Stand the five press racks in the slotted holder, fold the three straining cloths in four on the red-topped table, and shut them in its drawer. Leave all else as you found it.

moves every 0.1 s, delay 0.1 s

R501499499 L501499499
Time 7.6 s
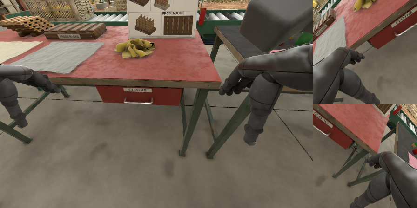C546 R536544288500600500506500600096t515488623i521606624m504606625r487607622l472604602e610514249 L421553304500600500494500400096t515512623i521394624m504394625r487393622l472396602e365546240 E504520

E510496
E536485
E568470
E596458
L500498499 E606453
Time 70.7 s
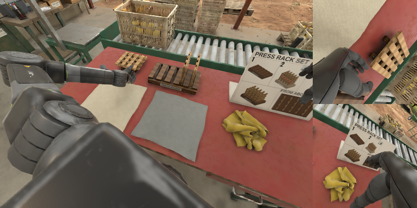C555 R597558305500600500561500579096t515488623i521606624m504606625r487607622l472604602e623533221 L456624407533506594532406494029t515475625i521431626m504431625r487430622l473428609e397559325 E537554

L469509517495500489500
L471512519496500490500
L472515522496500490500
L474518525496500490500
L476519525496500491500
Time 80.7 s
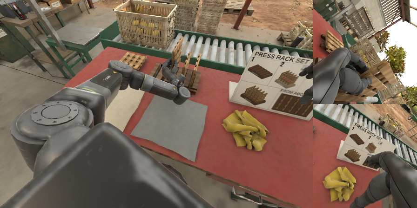C555 R597558305500600500561500579096t515488623i521606624m504606625r487607622l472604602e622533221 L522604396537484592593504463009t515466624i520441626m505441625r488443621l473444609e459582344 E537554

L502520498501500502500
L500510499
hold
hold
hold
hold
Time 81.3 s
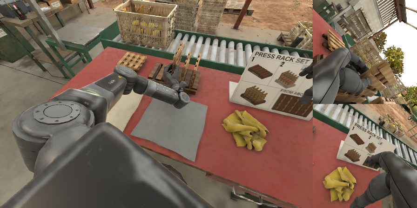C555 R597558305500600500561500579096t515488623i521606624m504606625r487607622l472604602e622533221 L523611396537484592593508464009t515466624i520441626m505441625r488443621l473444609e463586342 E537554

L499499499
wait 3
L499498498
L499497498500499500500m499509496
L500497498499498501500
L501497498498497501500
L501498497498497501500
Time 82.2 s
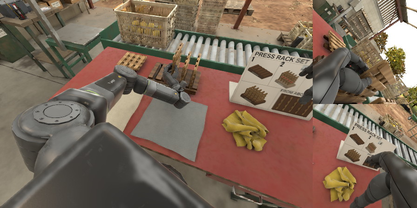C555 R597558305500600500561500579096t515488623i521606624m504606625r487607622l472604602e622533221 L523611396535486592593508465009t515466624i520441626m503441625r488443621l473444609e463586342 E537554

L500498498499498501500
L500500498
L499502499
L499505499
L499505499
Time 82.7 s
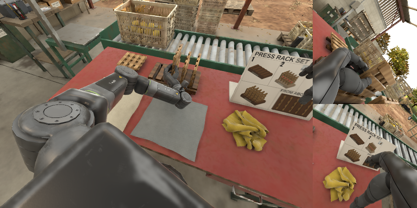C555 R597558305500600500561500579096t515488623i521606624m504606625r487607622l472604602e622533221 L523612395533488594594509467009t514466624i520441626m503442625r488443621l473444609e464586341 E537554

L500505499
L500504499
L500504499
L499504500t504459477r500504498l499502500
L500504502
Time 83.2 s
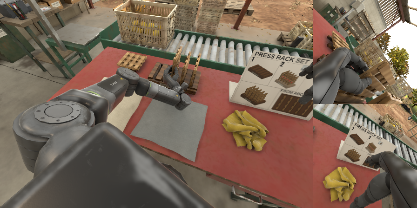C555 R597558305500600500561500579096t515488623i521606624m504606625r487607622l472604602e622533221 L523615395533488593594508467009t514466624i520441626m503442625r488443621l473444609e465588340 E537554

L501503503
L501503502
L500503500
L499504499
L499505498501500500500
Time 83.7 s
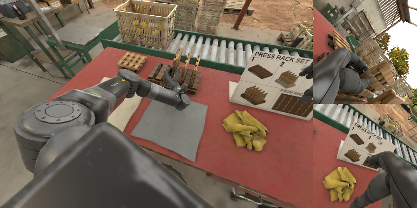C555 R597558305500600500561500579096t515488623i521606624m504606625r487607622l472604602e622533221 L523617397533488593594508467009t515466624i520441626m503442624r487443621l472444609e466589339 E537554

L499506498
L499504497502500500500
L498504496502500499500
L498504496502500499500t503459477i499526487m501508497r501503499
L498504496502500499500
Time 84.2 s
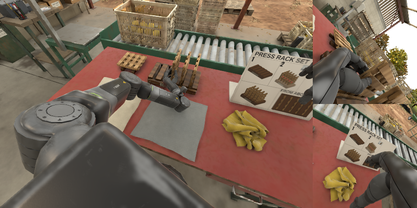C555 R597558305500600500561500579096t515488623i521606624m504606625r487607622l472604602e622533221 L523620396533486593594509468009t514466624i520441626m503442624r487443621l471444609e467591338 E537554

L499504496502500499500
L498504496502500499500
L498504497i498525488l502502499
L499505498501500500500
L500505499
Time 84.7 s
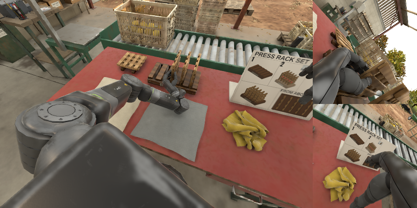C555 R597558305500600500561500579096t515488623i521606624m504606625r487607622l472604602e622533221 L523623394533483593594508468010t514466624i521441626m503441625r488442621l472444609e468593337 E537554

L500506499i499526487l501503499
L500499500500500500500
L499498499
hold
hold
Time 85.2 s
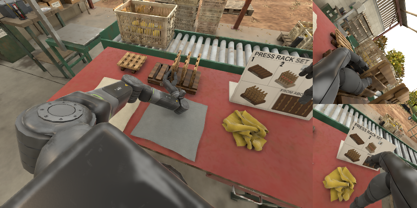C555 R597558305500600500561500579096t515488623i521606624m504606625r487607622l472604602e622533221 L523623395533482593594509468010t515466624i522441626m503441625r488442621l472444609e469594336 E537554

hold
hold
L500499499499500500500t500471488i498517493m501506498r500502499l501502499
Lt500493498i500504499m500501500r500501500l500501500
Lt500501500i500499500m500499500r500499500l500499500
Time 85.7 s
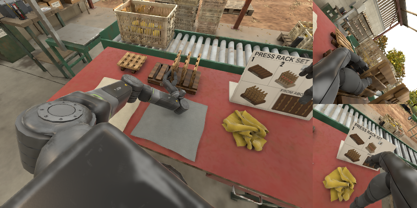C555 R597558305500600500561500579096t515488623i521606624m504606625r487607622l472604602e622533221 L523623394533483593594508468010t515466624i521441626m504441625r488442621l472444609e469594337 E537554

Lt500501500i501499500m500499500r500498500l500498500
Lt500501500i500498500m500498500r500497500l500497500
Lt500501500i500498500m500497500r500497500l500497500
Lt500506499i500494499m500493499r500493500l500492500
Lt500510500i500491500m500490500r500490500l500489500
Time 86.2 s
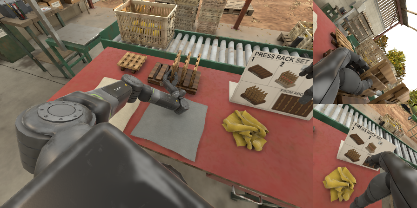C555 R597558305500600500561500579096t515488623i521606624m504606625r487607622l472604602e622533221 L523623395533483593594508468016t515469624i522437626m504438625r488439621l472441609e469594337 E537554

Lt500508500i500493500m500493500l501490500
Lt500504500l500492500
Li499499500
hold
hold
hold
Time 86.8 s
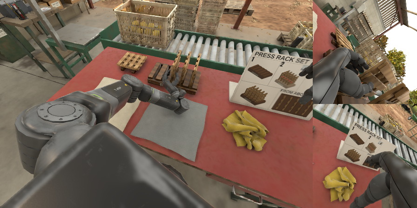C555 R597558305500600500561500579096t515488623i521606624m504606625r487607622l472604602e622533221 L523623395533483593594508468032t515477624i521430626m504430625r488429622l472427609e469594337 E537554

L497498493i500502499r500501500l500501500
L494497486t500495500i500504499m500501500
L492497479t500498500i500501500e489504499
L491496477t500495500i500502500e480515492
L492494480496500498500t500501500i500499500e477516491
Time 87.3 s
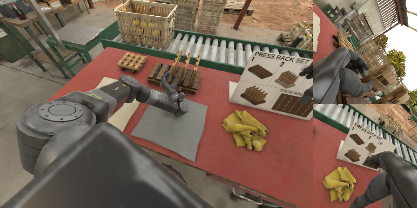C555 R597558305500600500561500579096t515488623i521606624m504606625r487607622l472604602e622533221 L521622389533483593594508468028t515474624i521432625m504431625r488430622l472428609e466594337 E537554

L491492486492501495500e477508496
L493489490489502493500
L492489493488502493500
L494489496490501494500
L495492498493501496500
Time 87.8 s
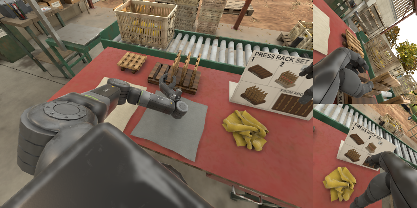C555 R597558305500600500561500579096t515488623i521606624m504606625r487607622l472604602e622533221 L517619383534496594594494465029t515475624i521431625m504431625r488430622l472428609e455597336 E537554

L498495499496501498500
hold
hold
hold
hold
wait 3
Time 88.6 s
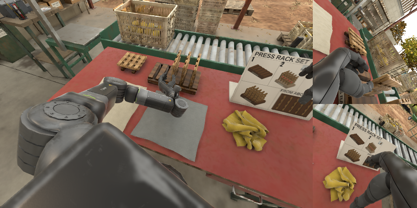C555 R597558305500600500561500579096t515488623i521606624m504606625r487607622l472604602e622533221 L516617383535500594593490465029t515475624i521431625m504431625r488430622l472428609e452595337 E537554

B499503500
B496512499
B492525498
L495500500 B488538498
B484548498
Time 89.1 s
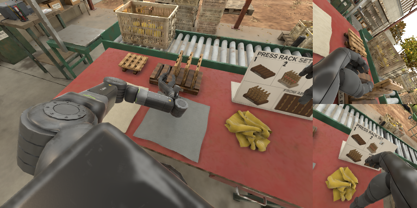C555 R596558306499600500561500579096t515488623i521606624m504606625r487607622l472604602e622533222 L515617383535500594593491465029t515475624i521431625m504431625r488430622l472428609e451595337 E537554

B482554497
B482556497
B482555497
B483550497
B486542497
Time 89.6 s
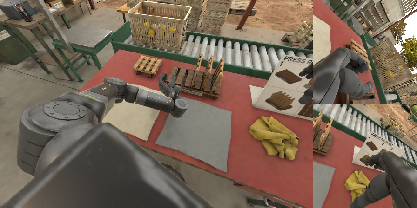C555 R597558305500600500561500579096t515488623i521606624m504606625r487607622l472604602e626533220 L516618382535500594593490465029t515475624i521431625m504431625r488430622l472428609e455595335 E537554

B489533498
B493520499
hold
hold
hold
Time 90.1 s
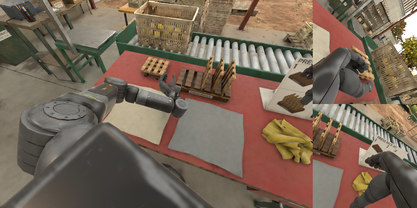C555 R598558305500600500561500579096t515488623i521606624m504606625r487607622l472604602e624533220 L517617382535500594593490465029t515475624i521431625m504431625r488430622l472428609e454595336 E537554

hold
hold
hold
hold
hold
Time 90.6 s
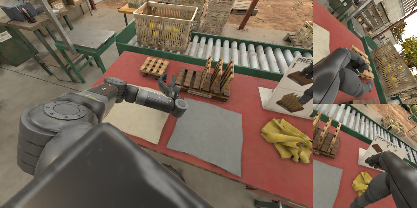C555 R597558305500600500561500579096t515488623i521606624m504606625r487607622l472604602e623533221 L516617382535500594593490465029t515475624i521431625m504431625r488430622l472428609e452595336 E537554

hold
L497499500499499497500
L493499501497498494500
L488500503495497490500
L485500505493497487500
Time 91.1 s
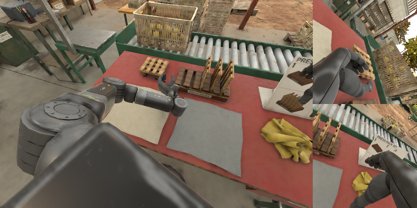C555 R597558305500600500561500579096t515488623i521606624m504606625r487607622l472604602e622533221 L514618383534501594593484467029t515475624i521431625m504431625r488430622l472428609e451595336 E537554

L484501506492496486500
L485502507493496486500
L485503507493496486500
L485504508492496486500
L485503508492496486500
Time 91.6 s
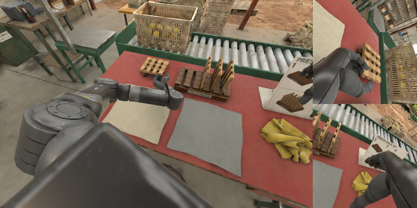C555 R597558305500600500561500579096t515488623i521606624m504606625r487607622l472604602e622533221 L507619387528506596588458477029t515475624i521431625m504431625r488430622l472428609e444595336 E537554

L485504509493496486500
L486504509493497486500
L486505509493497486500
L486506509492496486500
L486506510492496486500
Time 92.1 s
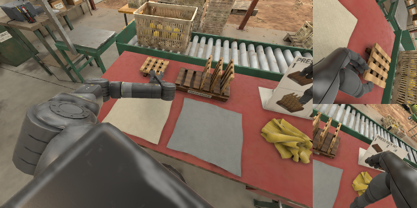C555 R597558305500600500561500579096t515488623i521606624m504606625r487607622l472604602e622533221 L499623392524512596575435490029t515475624i521431625m504431625r488430622l472428609e436593335 E537554

L487506510492496486500
L487506510493497486500
L487506510493497487500
L486506510492497487500
L486507511491497486500
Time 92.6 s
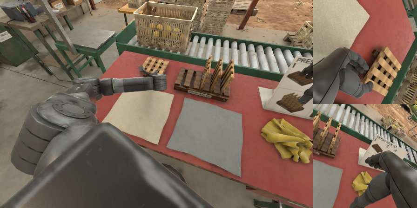C555 R597558305500600500561500579096t515488623i521606624m504606625r487607622l472604602e623533221 L493627398521520596557418504029t515475624i521431625m504431625r488430622l472428609e428591333 E537554

L487509512491498487500
L488510513491499487500
L488510514491499486500
L488511515491499486500
L488512516491499487500
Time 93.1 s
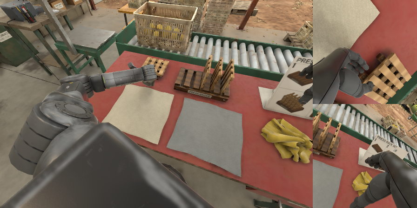C555 R597558305500600500561500579096t515488623i521606624m504606625r487607622l472604602e623533221 L486632405524529593535409520029t515475624i521431625m504431625r488430622l472428609e420586332 E537554

L488514516491500487500
L489513516491500487500
L491510513493499489500
L494507509495499492500
L497504504
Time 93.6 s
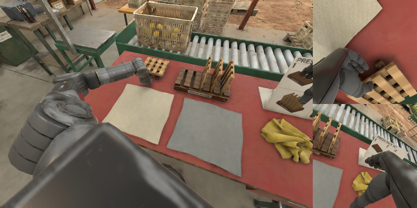C555 R597558305500600500561500579096t515488623i521606624m504606625r487607622l472604602e623533221 L482640413530537588515407534029t515475624i521431625m504431625r488430622l472428609e416584331 E537554

R500499498
L500499498500500500500
L500498498
hold
L501498500
L502499502
L502500504500501500500
